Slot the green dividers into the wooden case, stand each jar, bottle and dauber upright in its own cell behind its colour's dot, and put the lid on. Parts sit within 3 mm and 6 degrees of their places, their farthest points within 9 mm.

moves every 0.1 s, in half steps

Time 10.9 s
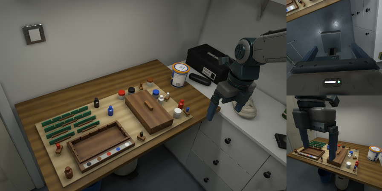C541 R580623375500600500592499540110e591523298

hold
B504500505
B516500516
B531501533
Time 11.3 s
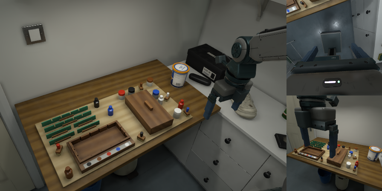C541 R576623378500600501590500543110e589523300

R496502505 B544502548
B553503558
R497500499 B558503561
B557503560
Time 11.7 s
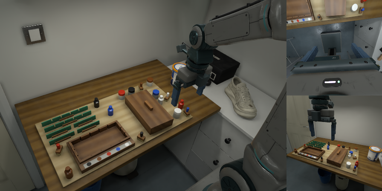C541 R548623394500600500582500558110e576523317

B552503555
B543502545
B530501530
B515501514
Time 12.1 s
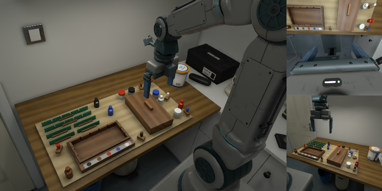C541 R526623402501600500574499567110e562523331

R506498498
hold
hold
hold
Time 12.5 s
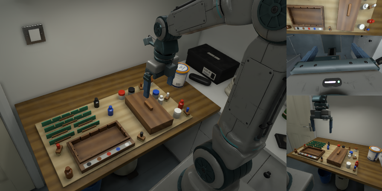C541 R527623402500600500574499567110e562523331

hold
hold
R484500494500492500460 B500500500
R466500489500484500460
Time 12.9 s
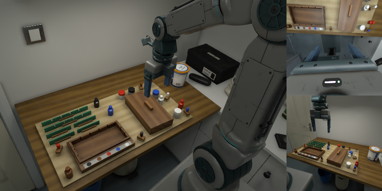C541 R524623401500600500571499570077e561523331

R448500479500474500460
R435500474500466500460
R427500474500464500468
R427500474500464500500
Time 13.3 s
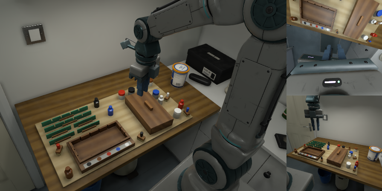C541 R510623396501600501552499585020e559523333

R426500472500462500500
R426500472500462500500
R427500474498464501500
R427500474498464501500
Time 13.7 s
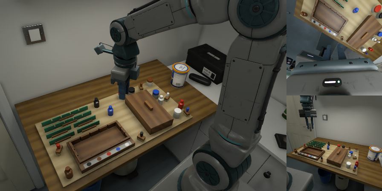C541 R494623390501600500527500596020e553524337

R427502474501464502500
R429508473501464502500
R429518473500464500500
R427528474500464500500
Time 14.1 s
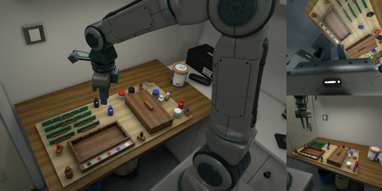C541 R478626384500600501500499600020e546525342

R431542476500464500500
R437556477498464501500
R442574478498464501500
R450586483500466500500
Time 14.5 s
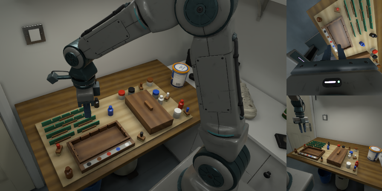C541 R465640379501600500473500596020e534530349

R460594486501468502500
R469598489501470502500
R478602493500474500500
R484604494500476500500
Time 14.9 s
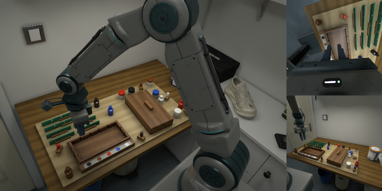C541 R458662377501600500453500588020e520539358

R491600497501478502500
R494590499499482503500
R497566499498488501500
R500540500500492500500
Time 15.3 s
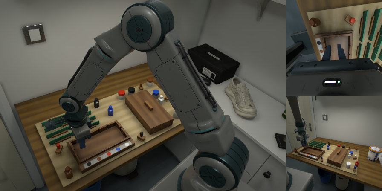C541 R457679377500600500443501582020e509548364

R502518499
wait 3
R500498500
hold
hold
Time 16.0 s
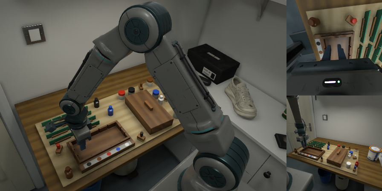C541 R457680377500600500442500581020e508550365

R500498500
hold
hold
hold
R489500517
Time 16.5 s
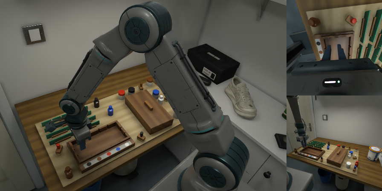C541 R457680377500600500442500581020e508549365

R478500539
R465500562
R453500577
R448500585
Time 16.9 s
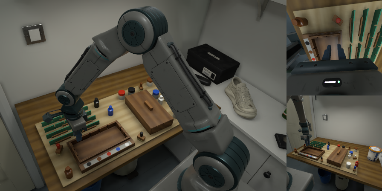C541 R450680389500600500442500581020e507555371

R448500588
R448502588
R448506588
R451514581
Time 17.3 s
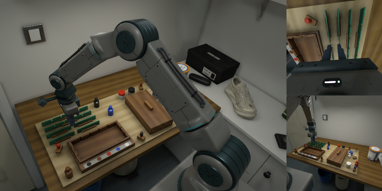C541 R439680408501600500442500581020e503567380

R458520571
R472524548
R485522524
R496514508
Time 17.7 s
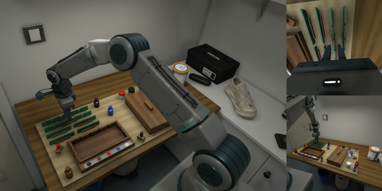C541 R433685419501600500442500582020e499578385

hold
hold
hold
R502516499
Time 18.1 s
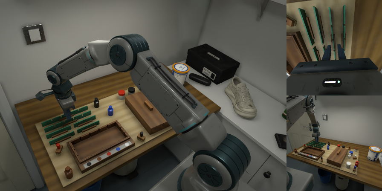C541 R433686419500600500442500582020e499578385

R503532498501498502500
R503534498
R502522499500500500500
R502510499
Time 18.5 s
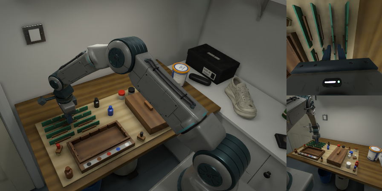C541 R433692419500600501441499581020e498581386

hold
hold
R500500500500500500480
hold
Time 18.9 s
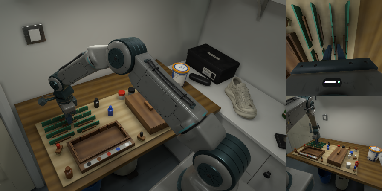C541 R433692418500600501442499581003e498581386

hold
hold
R500498500
R500480500
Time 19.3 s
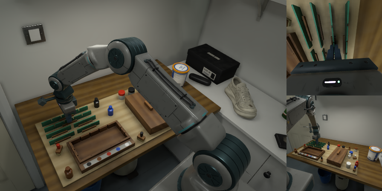C541 R433692418500600501442500581002e498581386

R505458497
R526444481
R549446462
R569462449
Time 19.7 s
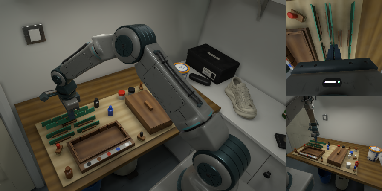C541 R440681413499600501442499581002e503570383

R581482441
R584496439
R584500439499498498500
R584500439
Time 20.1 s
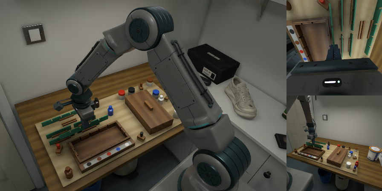C541 R458680400500600501441499581002e511556377

R584502439
R578506441
R570510446
R549512462
